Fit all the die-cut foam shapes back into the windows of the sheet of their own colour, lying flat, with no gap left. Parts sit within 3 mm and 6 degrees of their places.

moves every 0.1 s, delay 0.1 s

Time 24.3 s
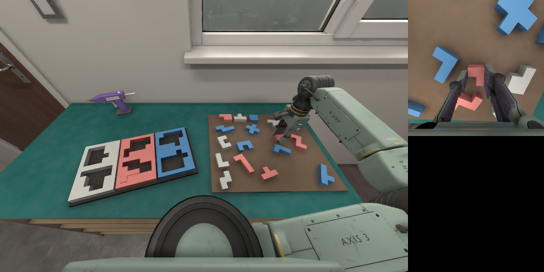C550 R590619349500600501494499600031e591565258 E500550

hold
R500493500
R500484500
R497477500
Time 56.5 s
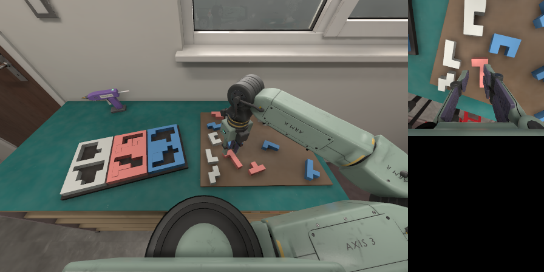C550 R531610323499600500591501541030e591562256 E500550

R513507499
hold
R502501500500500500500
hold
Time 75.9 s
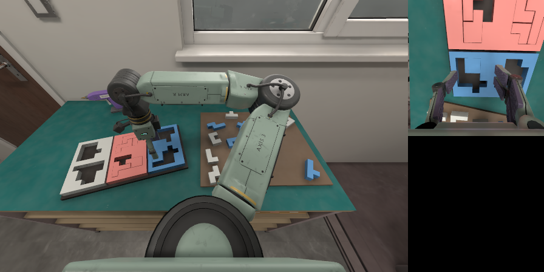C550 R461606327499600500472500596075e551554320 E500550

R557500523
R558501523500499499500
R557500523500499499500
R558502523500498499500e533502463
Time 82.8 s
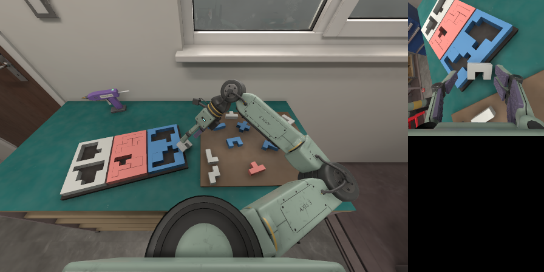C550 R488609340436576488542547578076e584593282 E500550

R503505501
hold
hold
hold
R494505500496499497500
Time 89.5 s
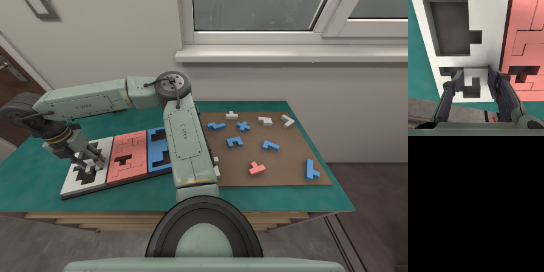C550 R395617314503600496597498526053e482555333 E500550

hold
hold
hold
hold
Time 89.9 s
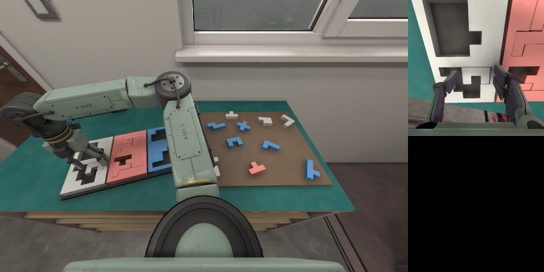C550 R395617314503600496597498526073e482555333 E500550

hold
R503493500
R508487500500501500480
R518482502501502500500
R529483503500503500500
R542484506500504500500
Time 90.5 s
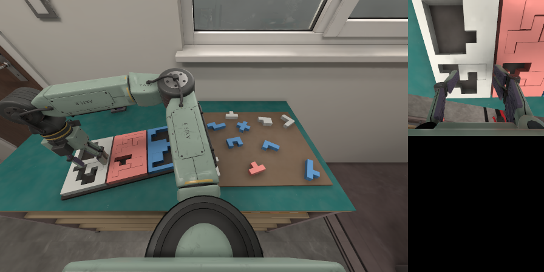C550 R398612314503600496597498524068e485553333 E500550

R554487508500505500500
R561490510500506500500e563496499
R564493511500507500500e567500495
R566496511500507500500e568502490
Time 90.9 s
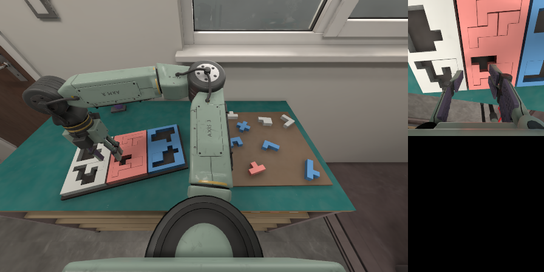C550 R422606317502600497599499517053e514549333 E500550

R566499511500506499500e567503485
R565500511500506499500e566506480
R566500511500506499500e566509475
R566500510500507499500
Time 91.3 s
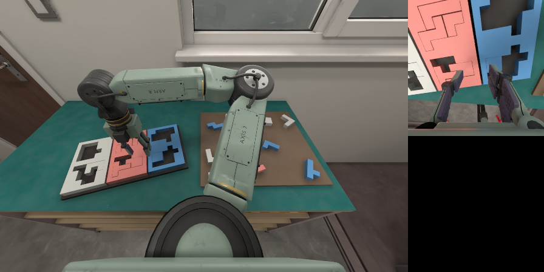C550 R448605322501600498600499507053e541551324 E500550

R567500509500507499500
R566501507500506499500
R567500507500506500500
R568500505500507500500
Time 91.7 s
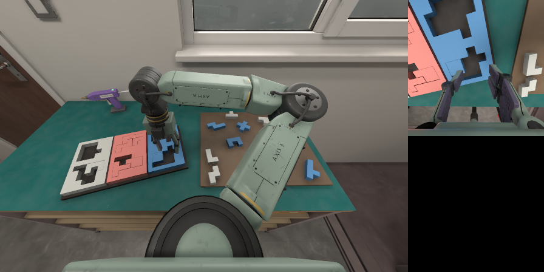C550 R476606325501600498600499498053e567556307 E500550

R566500503500507499500e545506443
R566500501500507499500e539499437
R566500499500506499500
R568500496501506499500e528498430
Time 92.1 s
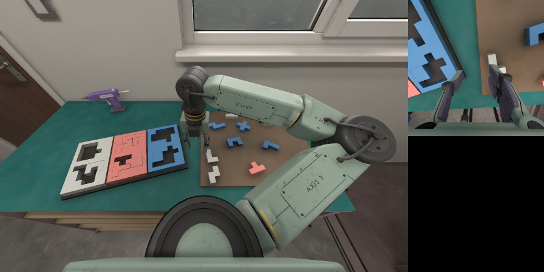C550 R502605326500600498599500489053e583558282 E500550

R567500494501507499500e521496430
R566500492501507499500e515500433
R566500491500506500500e508496435
R565500489500506500500e503496439
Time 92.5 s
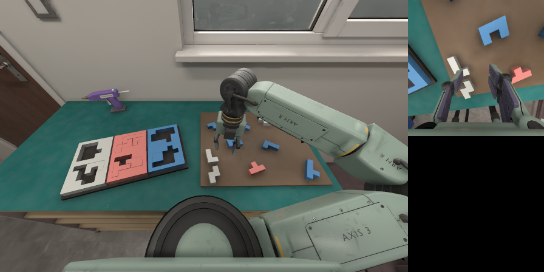C550 R526606323500600499598500481053e590558261 E500550

R565500487500507499500
R563500486500507499500e498504450
R564500486500506499500e493494454
R565500485501506499500e491494459
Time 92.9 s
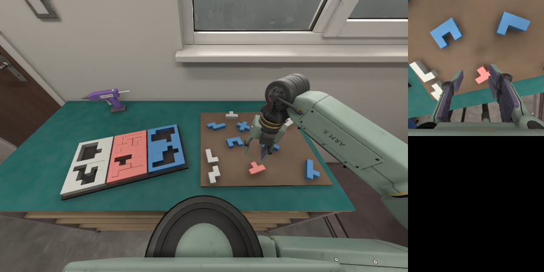C550 R553606318499600499596500472053e590559237 E500550

R565500484501507499500e493503466
R565502484501507499500
R564504485500507499500
R559506487500506499500
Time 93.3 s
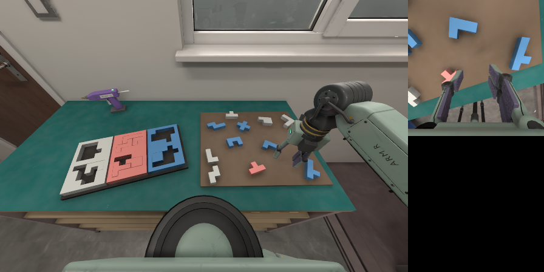C550 R579605311499600500593501463053e587559222 E500550

R553508488500505499500
R544510491500504499500
R533510494500503499500
R522508497500502499500
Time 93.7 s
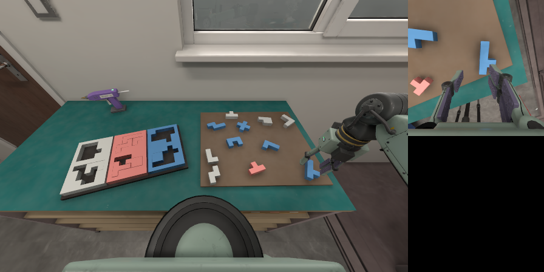C550 R603609306500600500590501456053e586563218 E500550

R513506498500502499500
R505503500
hold
hold
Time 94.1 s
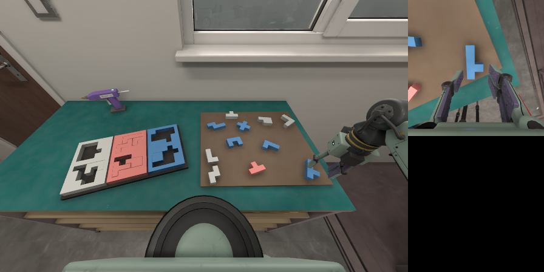C550 R608611305500600500589500454053e586564218 E500550

hold
R499507502
R499514503
R499519503
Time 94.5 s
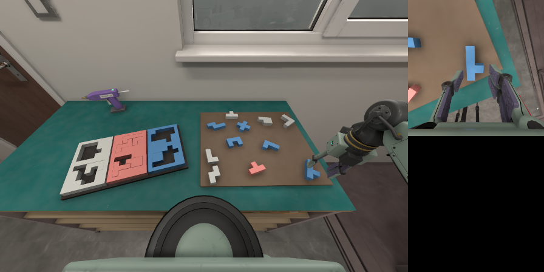C550 R607613305500600500589500454053e586564218 E500550

R499517502
R499513501
R500508500
R500505500
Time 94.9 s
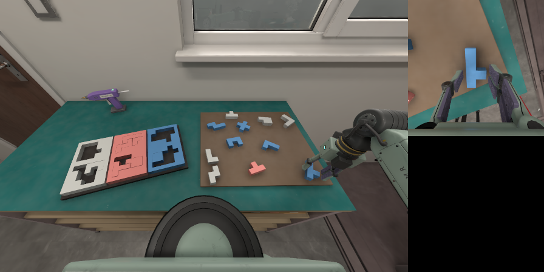C550 R607619306500600500589500454053e587568218 E500550

hold
hold
R500499500500500500478
hold
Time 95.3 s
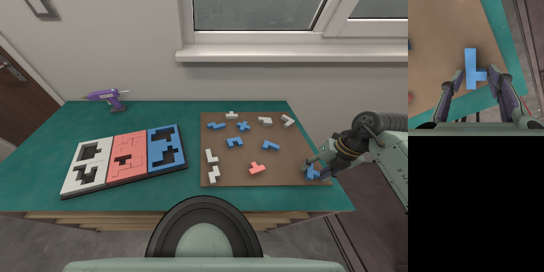C550 R607620306500600500589500454053e587568218 E500550

hold
hold
hold
hold
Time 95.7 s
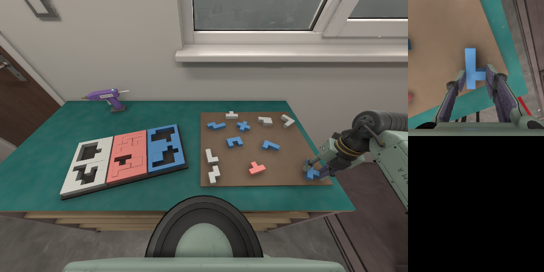C550 R607619306500600500589500454038e587568218 E500550

hold
R500501500
hold
hold
R500493500500500501497
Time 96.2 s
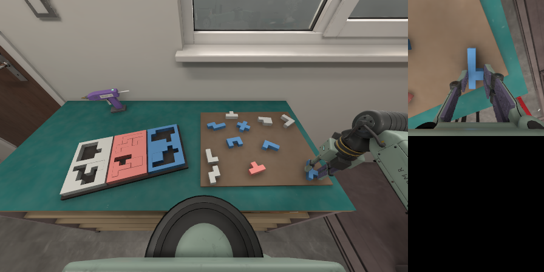C550 R607619306501600500589500454031e587568218 E500550

R499485500500500501496
R497478501500498500509
R492477503501496499500
R482479507501491500500
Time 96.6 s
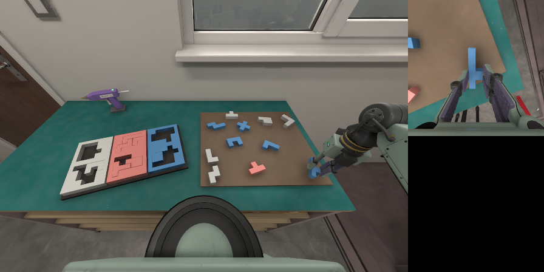C550 R606612307500600501590500456031e587564218 E500550

R471483511501486500500
R458487516501480500500
R450491520501476499500
R444495522501473500500
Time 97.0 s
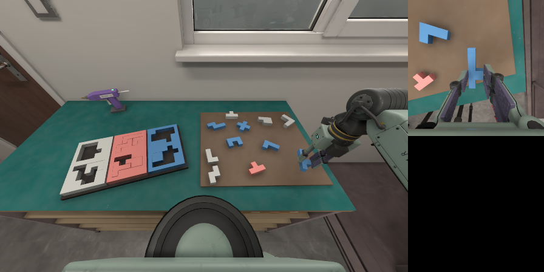C550 R590606312501600502598500480031e587561222 E500550

R439498522501470500500
R439500521502470500500
R438500519502471501500e507506530
R436500518502470501500
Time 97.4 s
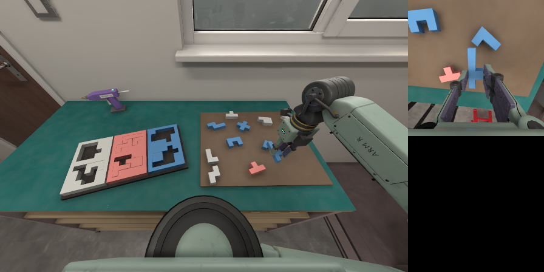C550 R569606320500600504598499517031e589561230 E500550

R437500515501471501500
R436500513501470501500
R435500510501470502500
R434500508502470502500
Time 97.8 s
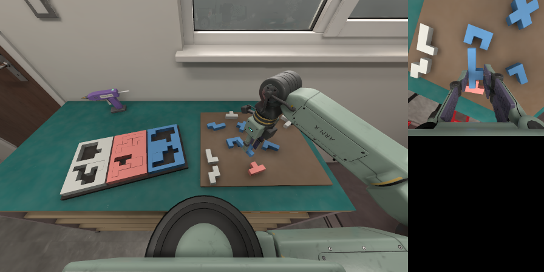C550 R539606327497600505580499560031e591562250 E500550

R433500505502470502500
R435499502501471502500
R435499499501471502500
R434500495501470502500
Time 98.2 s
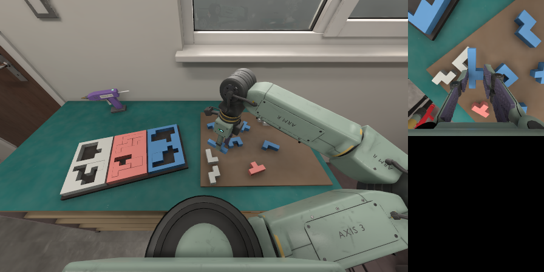C550 R512606328493600505548499588031e588561271 E500550

R435500493501470502500
R436501490500471502500
R435502488500471502500
R440504487500472502500
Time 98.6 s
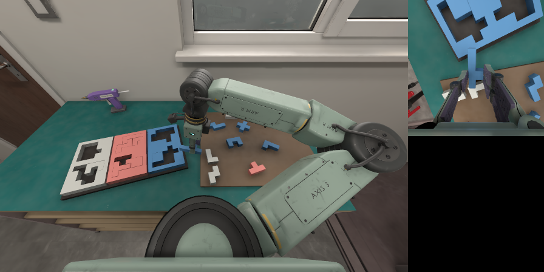C550 R486606324490600502508499600031e577558295 E500550

R447505488500475502500
R458506490500481502500
R467507491500485502500
R478506494500490502500
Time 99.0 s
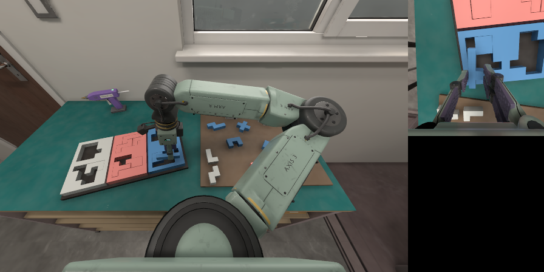C550 R468608320489599499479499598031e564558310 E500550

R488504497500494501500
R495502499
hold
hold
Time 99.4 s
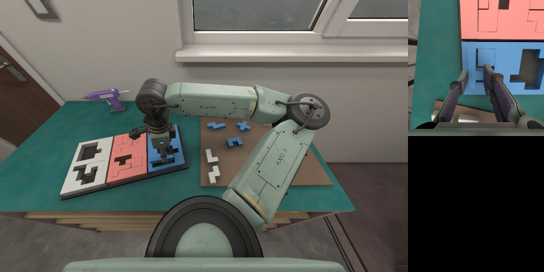C550 R464610319488599498473499596031e561559313 E500550

hold
R500505502499500500500
R500510504
R500511503499500500500
R501508501
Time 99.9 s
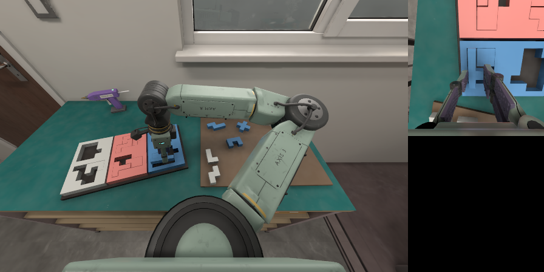C550 R464613320488599497474500596031e561561313 E500550

R501505500
hold
R500502500501500496500
R499504499502500491500
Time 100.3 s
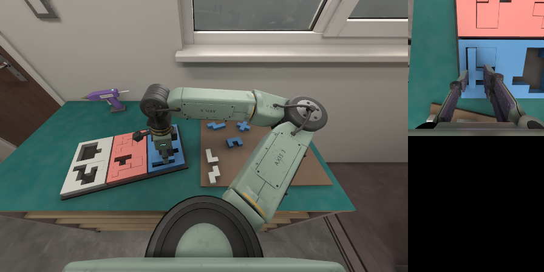C550 R464614320490599497473500596031e561561314 E500550

R498507498502500491500
R499508497502500493500
R500505498
R500502499
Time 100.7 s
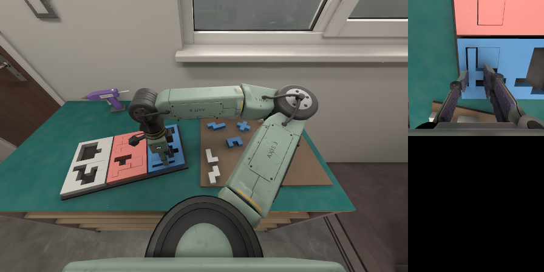C550 R464617319500600500473500596031e555556317 E500550

hold
hold
R500500500500500500519
hold
hold
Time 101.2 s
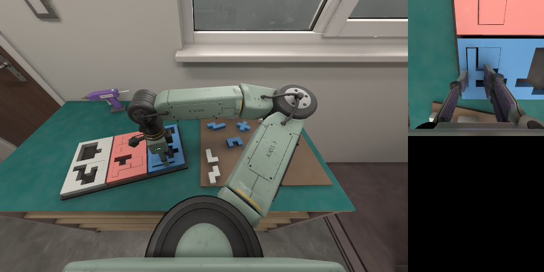C550 R464617319500600500473500596037e555556318 E500550

hold
hold
hold
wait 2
R502493501
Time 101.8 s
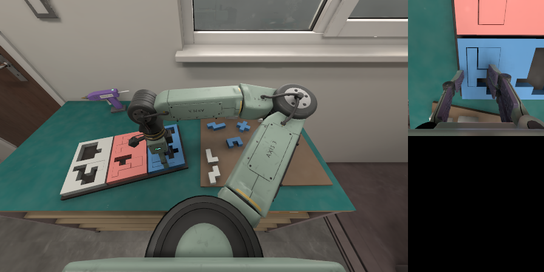C550 R464617319500600500473500596050e555556318 E500550

R506487503500500500503
R516483508500501500500
R526483513500503500500
R539484519500504500500
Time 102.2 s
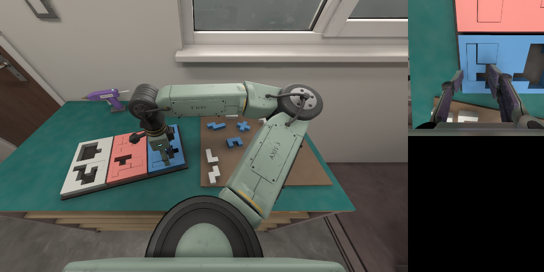C550 R468611321500600500474500597053e560555313 E500550

R548487523500504500500
R556490528500505500500e536513463
R559493529500506499500e532514464
R559497529500506499500e527514466
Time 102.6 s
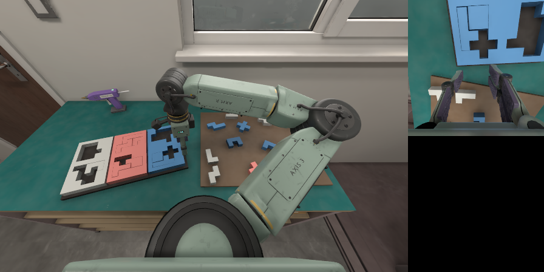C550 R488606331499600500481500598053e575559298 E500550

R558499529500505499500e522498464
R559500530500505499500e518489464
R559500529501505499500
R560500530501506499500
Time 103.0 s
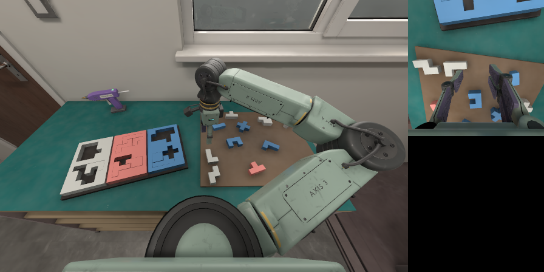C550 R512606343499600499488501599053e583559284 E500550

R558501529500505499500
R559501530501505499500
R559501529501505499500
R560500530501506499500
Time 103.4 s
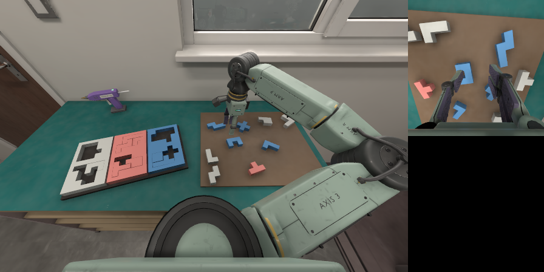C550 R537606354499600500496500600053e585561279 E500550

R559500530500506499500
R559502530500506499500
R559505530501505499500
R553507528501505499500
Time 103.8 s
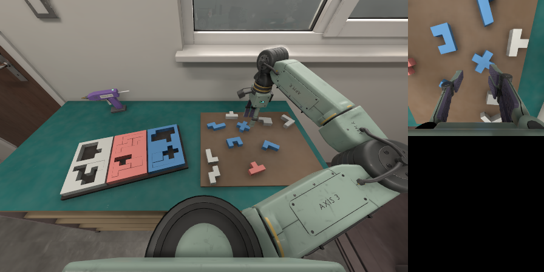C550 R558606364499600499503501600053e585562280 E500550

R548508525501504499500
R539509521501504499500
R530510516
R518508512501502499500
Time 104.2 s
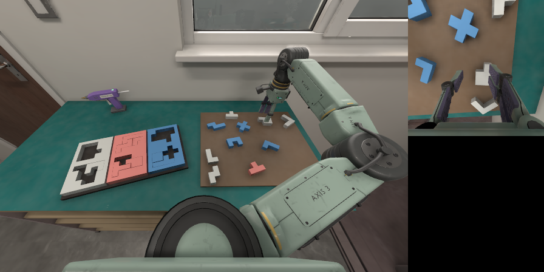C550 R578609374499600499509501600053e583564285 E500550

R510506508
R504504504
hold
R500500500500500499500
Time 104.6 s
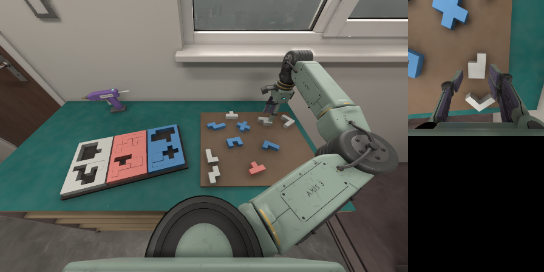C550 R584612377499600500511500599053e582565288 E500550

hold
R499501501
R498507501
R498513502500501500500
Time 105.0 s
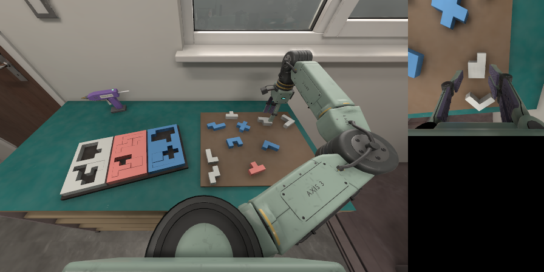C550 R584612377500600500511500599053e582565288 E500550

R498516501
R499514501
R500511500
R500508500
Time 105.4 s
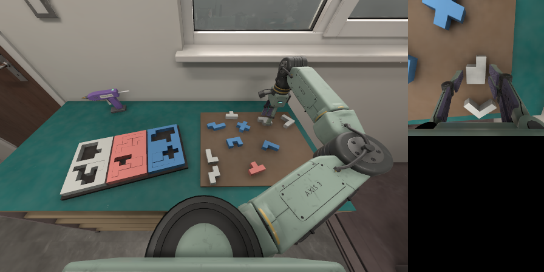C550 R583618378500600500512500599053e582568288 E500550

R500505500
hold
R500500500
R500499500501500500477
